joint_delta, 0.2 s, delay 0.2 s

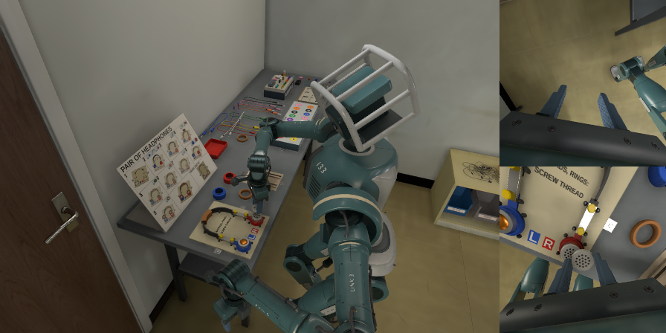R joints 72 24 -82 120 -104 99 64, 327 -40 65, 0 0 -100, 50 -87 0, 39. L joints 73 96 -83 127 84 -80 -3, 304 400 66, 1 1 -100, -59 -81 -1, 57. Torso joints 345. Base. Camera 177 812 950, 16 -76 -62, -98 -20 0

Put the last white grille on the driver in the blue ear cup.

R516293486300488492507494 L500500500500500500500500 B500500500
